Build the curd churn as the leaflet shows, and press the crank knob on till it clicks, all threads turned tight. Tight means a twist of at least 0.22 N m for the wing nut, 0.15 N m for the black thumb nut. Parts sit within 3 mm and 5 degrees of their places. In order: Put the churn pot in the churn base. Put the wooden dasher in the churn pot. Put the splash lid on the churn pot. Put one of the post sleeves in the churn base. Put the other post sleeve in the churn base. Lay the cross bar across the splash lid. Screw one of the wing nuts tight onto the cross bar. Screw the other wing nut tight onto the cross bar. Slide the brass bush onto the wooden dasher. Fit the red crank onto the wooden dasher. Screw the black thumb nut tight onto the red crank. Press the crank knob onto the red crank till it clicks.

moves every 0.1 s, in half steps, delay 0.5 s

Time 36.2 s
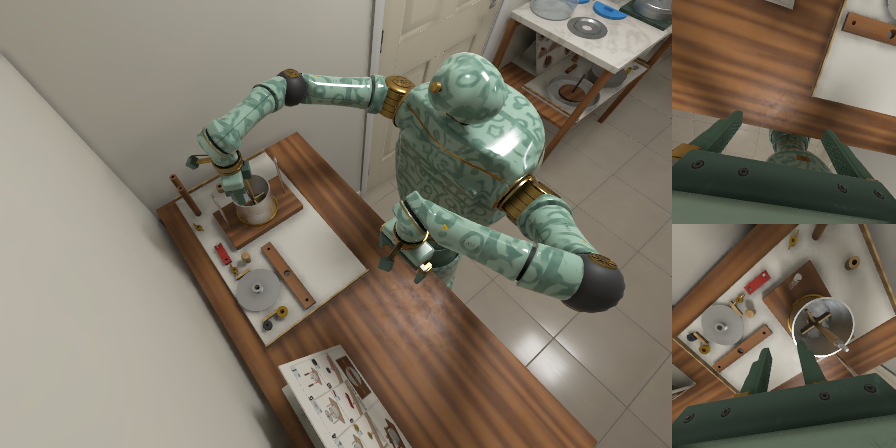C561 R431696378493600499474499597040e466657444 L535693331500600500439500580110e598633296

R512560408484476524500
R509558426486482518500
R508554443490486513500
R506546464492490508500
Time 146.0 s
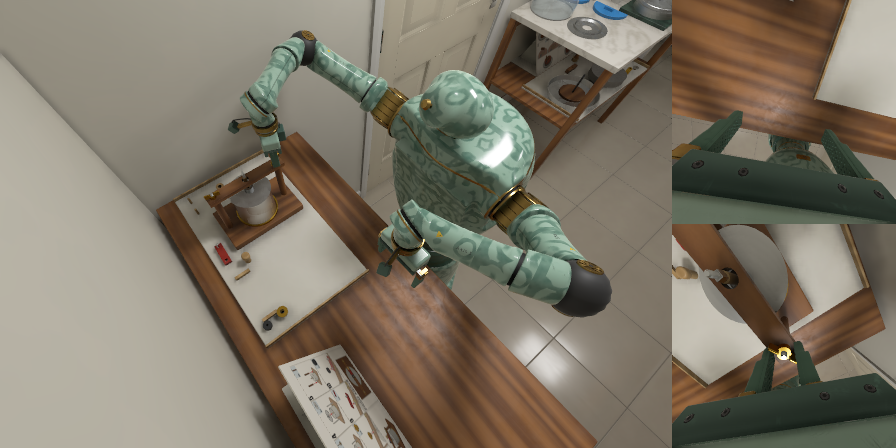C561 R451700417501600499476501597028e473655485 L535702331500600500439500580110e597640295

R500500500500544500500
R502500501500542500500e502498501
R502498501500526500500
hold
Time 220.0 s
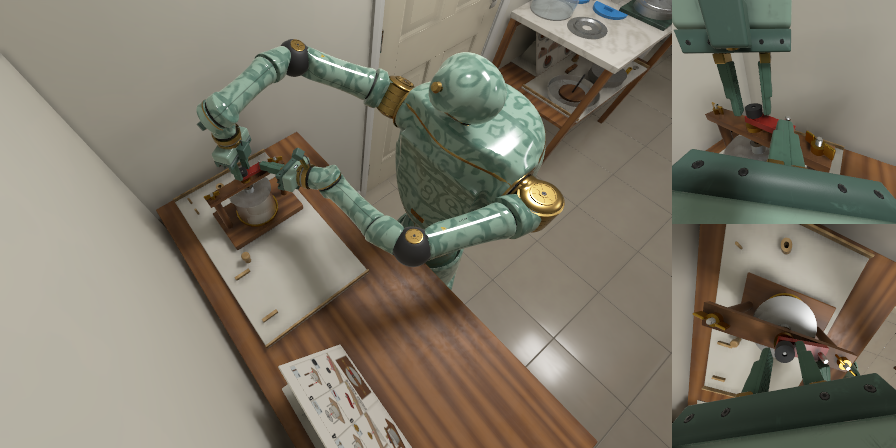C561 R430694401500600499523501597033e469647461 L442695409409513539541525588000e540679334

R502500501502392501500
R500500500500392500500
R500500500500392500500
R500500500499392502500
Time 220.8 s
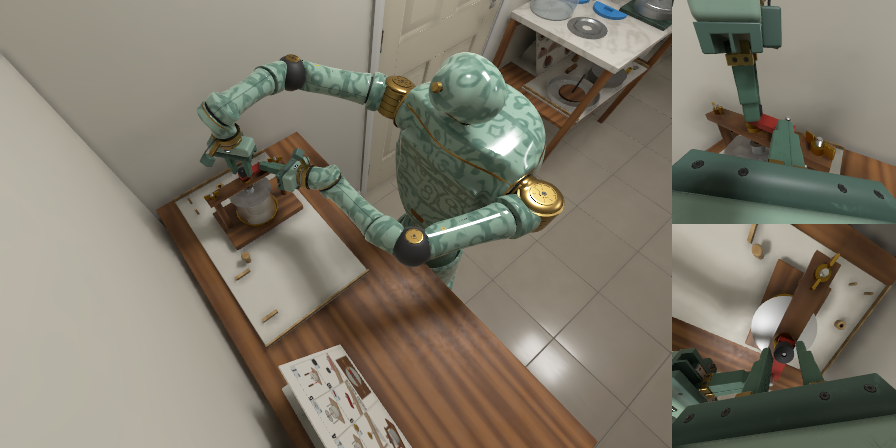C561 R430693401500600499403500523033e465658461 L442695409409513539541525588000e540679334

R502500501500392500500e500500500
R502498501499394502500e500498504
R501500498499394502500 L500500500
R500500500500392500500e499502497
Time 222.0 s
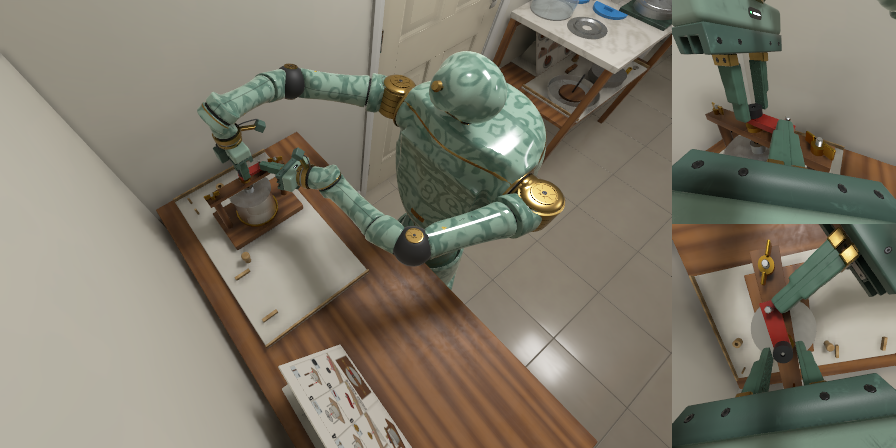C561 R430694401500600499571500430033e464665460 L442695409409513539541525587000e540678334

hold
hold
hold
hold
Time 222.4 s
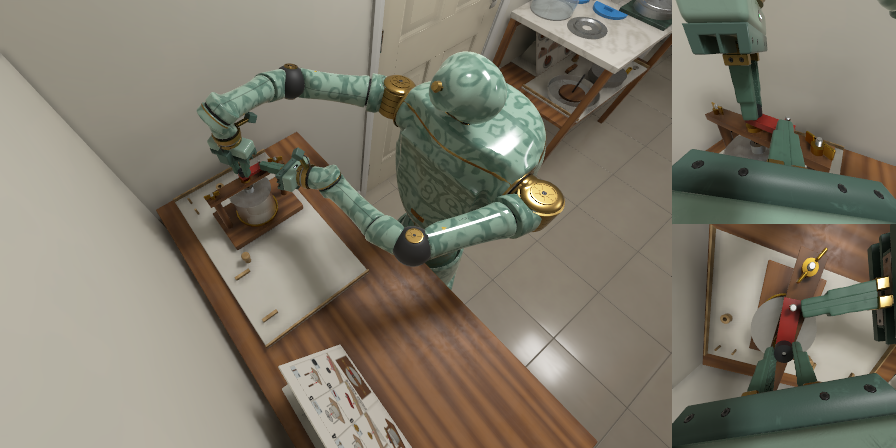C561 R430694401500600499593500462024e464664460 L442695409409513539541525587000e540679334

hold
hold
R501500498
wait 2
L500502500
R500500500500508500500
R500500500500548500500 L500500500
R500500500500590500500
R500500500500606500500
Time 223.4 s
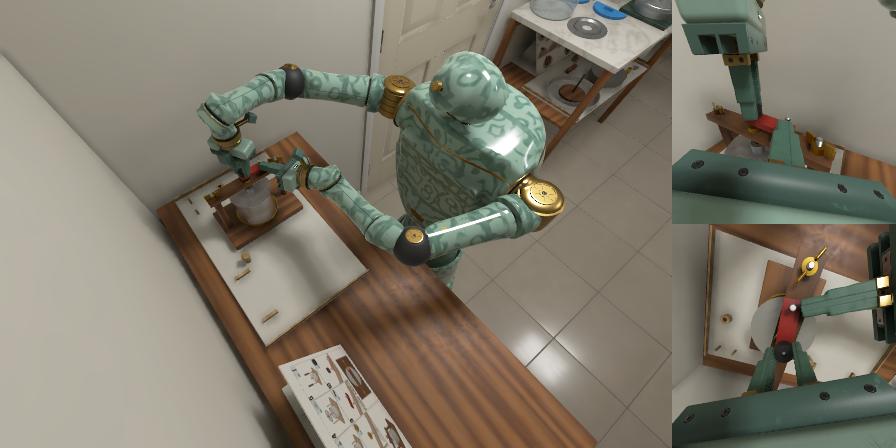C561 R430694400500600499592500462024e464664459 L442695409409513539541525588000e540679334

R500500500500610500500
R500500500500610500500
R500500500500610500500
R500500500500610500500
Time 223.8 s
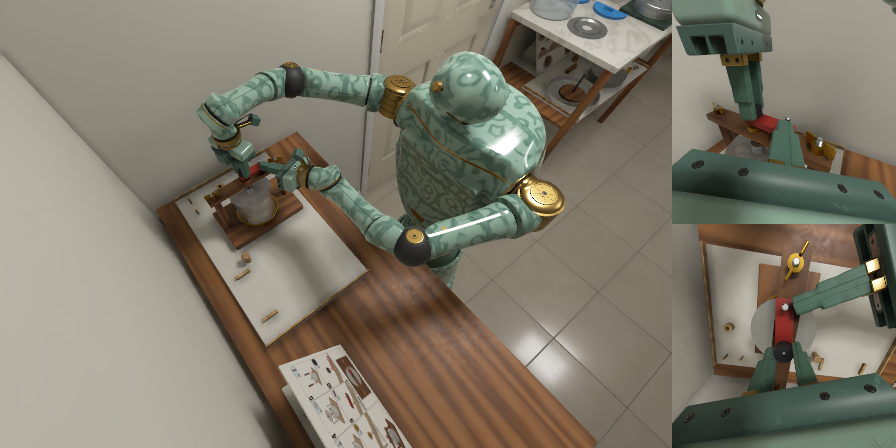C561 R430694400500600499580500440024e464663460 L442695409409513539541525588000e540679334

R500500500500610500500
R500500500500612500500
R500500500500610500500e510472502 L499500502
R500500500500610500500
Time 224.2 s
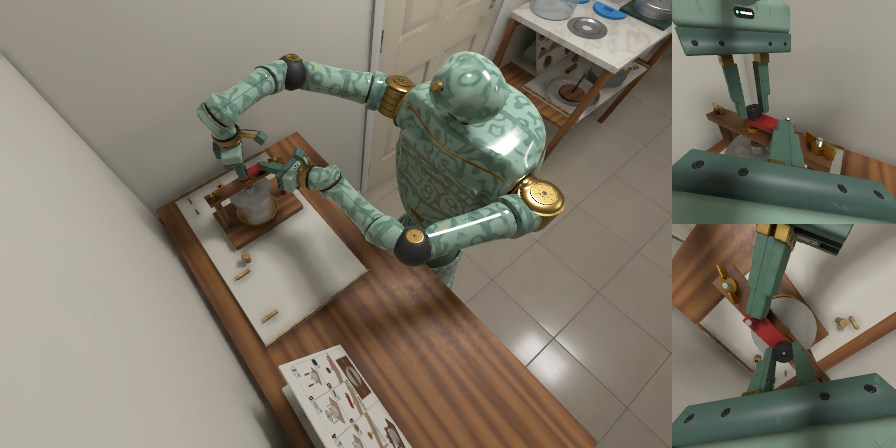C561 R430694400500600499519499402024e465658461 L442695409409513539541525588000e540678334

R500500500500610500500
R500500500501612498500
R500500500501610498500
R500500500500610500500e504490500
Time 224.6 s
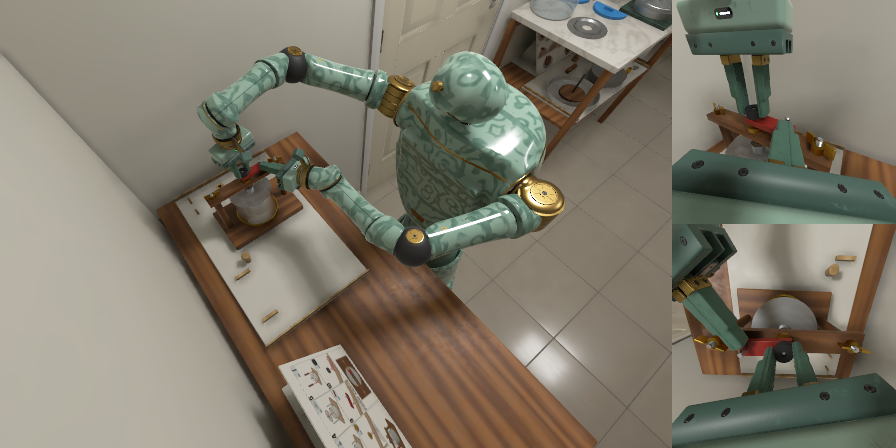C561 R430694401500600499431499428024e467653462 L442694409409513539541525588000e540678334

R501500498500608500500 L500502500
R500500500500610500500e500500500
R500500500500610500500e496508500 L500500500
R500500500498610499500e499502502
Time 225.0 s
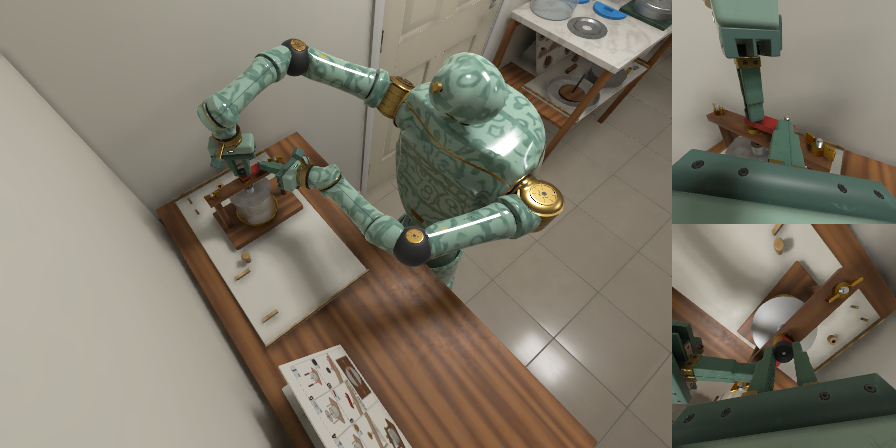C561 R430694401499600499400499493024e469647462 L442694409409513539541525588000e540678334

R500500500500610500500e501498498
R500500500500610500500e500500500
R500502500500608500500e498502499
R500502500500610500500e501498498
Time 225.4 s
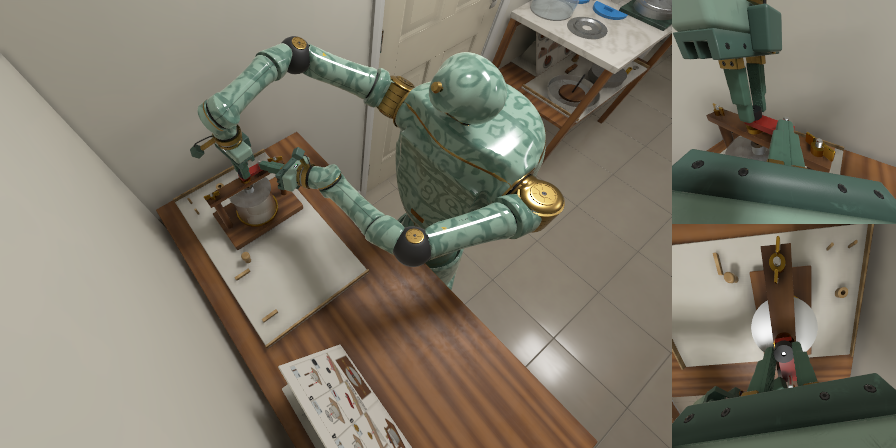C561 R430694400499600499437500577024e470645461 L442694409409513539541525588000e540678334

R500502500500602500500e501498498
R500500500501564498500
R500500500501522498510
R502500501500504500509
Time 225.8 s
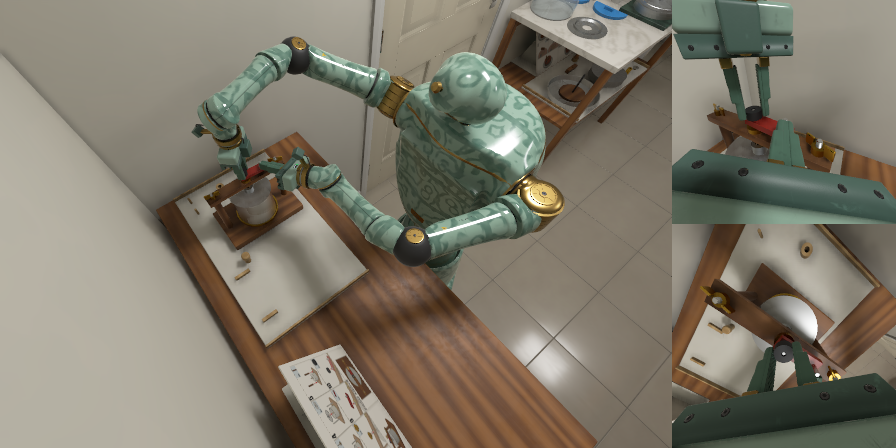C561 R430694400499600499516501599024e469645461 L442694409409513539541525588000e540678334

L499500502
hold
hold
R500500500
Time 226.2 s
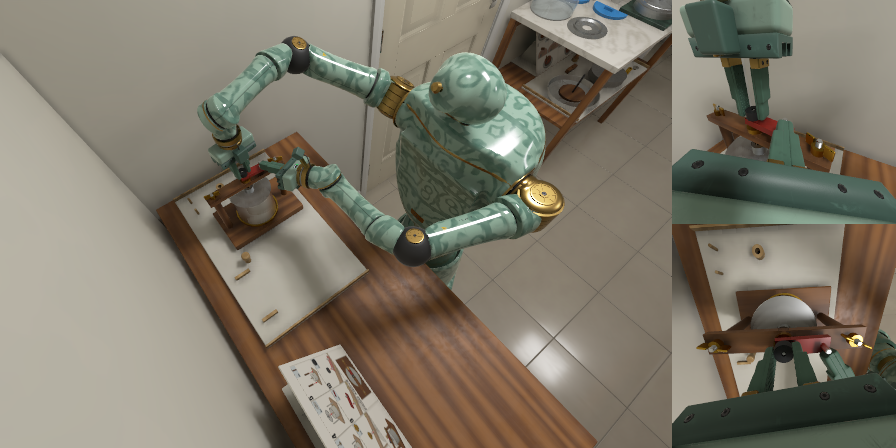C561 R430694400499600499569501573024e470645461 L442694409409513539541525588000e540678334

R500500500500498500500
R500500500500492500500
R500500500500478500500
R500498500500444500500
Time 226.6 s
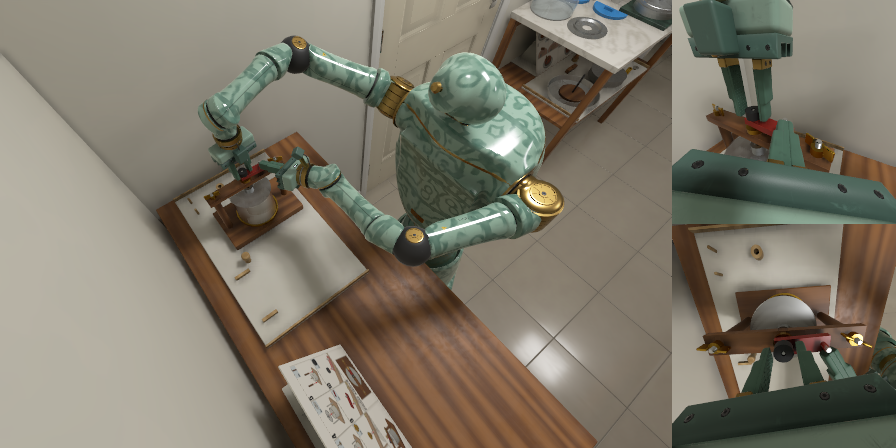C561 R430694400499600499569501572033e470645461 L442694409409513539541525588000e540678334

R502500501500410500500
R500500500500396500500
R499500502500394500500
R500500500500394500500
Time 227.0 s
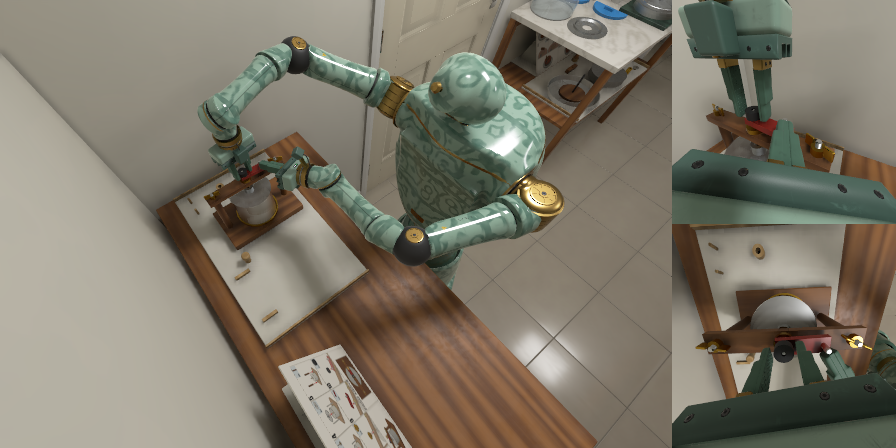C561 R430694400499600499565501576033e470645461 L442694409409513539541525588000e540678334

R500500500502396501500
R500498500501394503500
R502500501500392500500
R502500501500392500500
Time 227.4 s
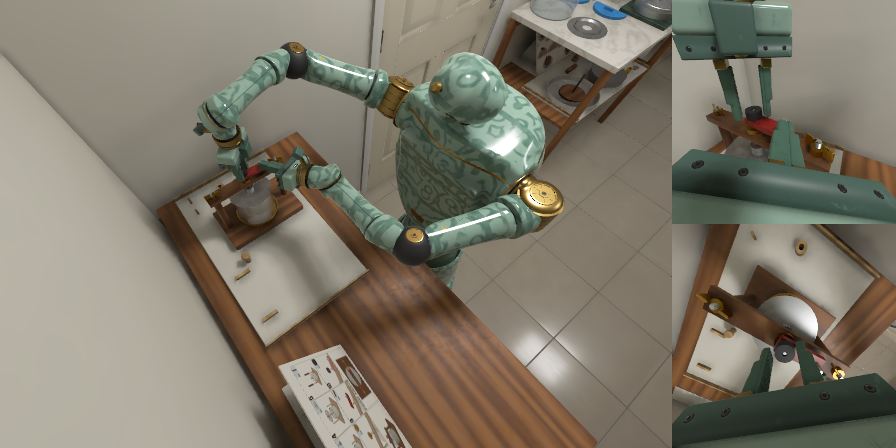C561 R430694400500600499503501600033e468649462 L442694409409513539541525588000e540678334

R500500500500394500500
R500500500500394500500
R500500500499396502500
R502500501501394503500
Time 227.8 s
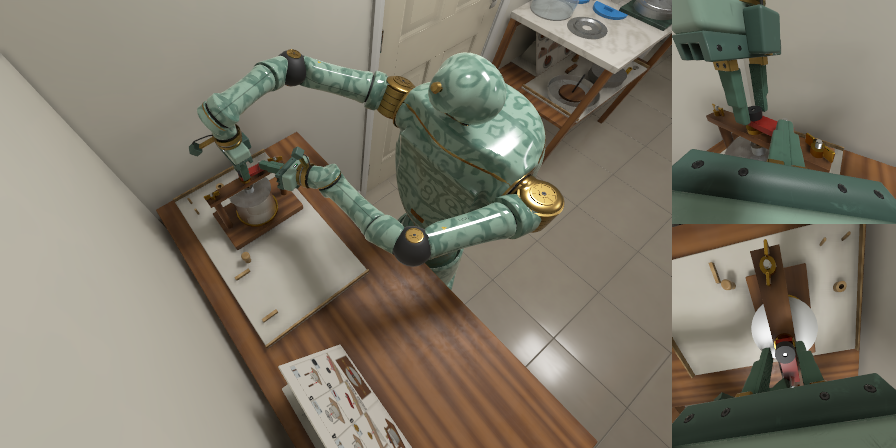C561 R430694400499600499429500570033e466655462 L442694409409513539541525588000e540678334

R502500501502392501500
R501500498500394500500e498514495
R500500500499394502500e498506499
R502498501499394502500e499504502
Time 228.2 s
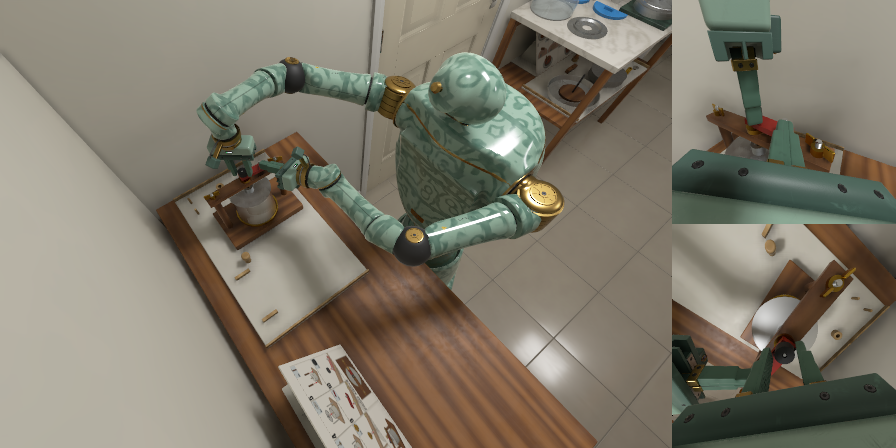C561 R430694400500600499400500496033e465660461 L442694409409513539541525588000e540678334

R500498500500394500500e502498501
R500498500502394501500
R502500501501394503500e500500500
R502502501500394500500e499500502 L500502500
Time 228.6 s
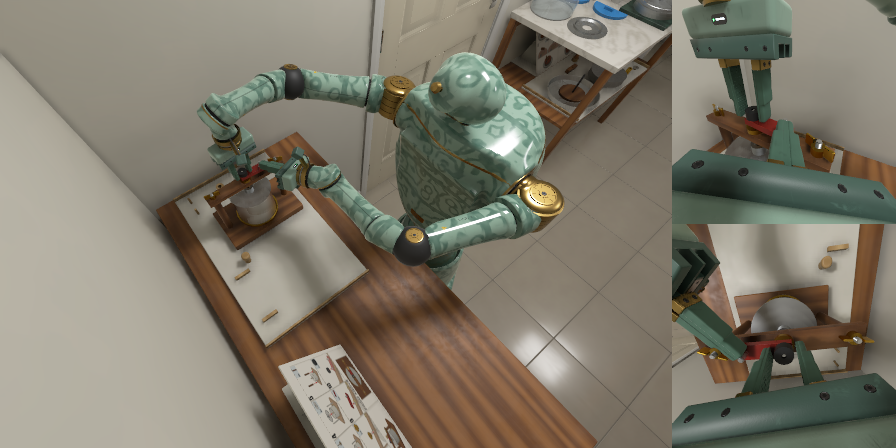C561 R430694400500600499428499431033e464665460 L442694409409513539541525588000e540678334

R500498500500394500500e500498500
R500500500500394500500e500498500
R500498500499400502500e498500499
R500500500500438500500
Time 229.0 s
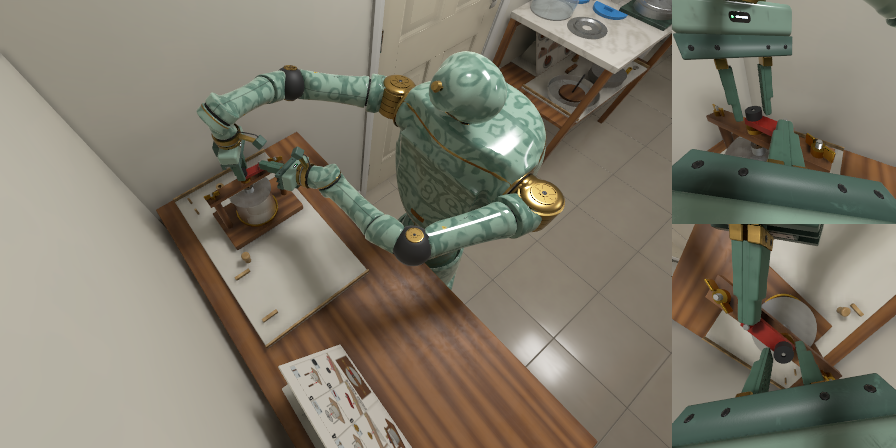C561 R430694400500600499502499400033e464665459 L442694409409513539541525588000e540678334

R500498500500480500467 L501500498
hold
hold
hold
